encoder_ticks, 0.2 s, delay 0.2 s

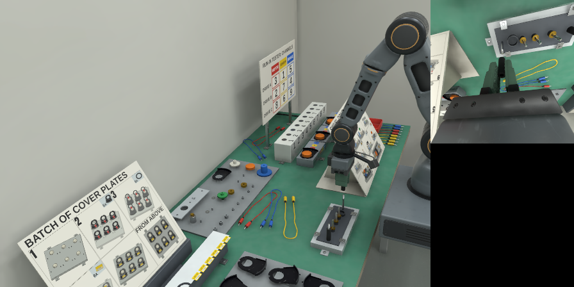R joints -1 17 143 -1 20 1, 334 6 142, 0 0 -100, -1 100 0, 13. Torso joints 580. Base. Camera 47 1154 878, 51 -74 -44, -85 -52 -11
2033,2237,3677,2042,2278,2063,13,580,0,0,2048

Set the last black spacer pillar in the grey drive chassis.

2033,2266,3678,2041,2248,2065,6,580,0,0,2048
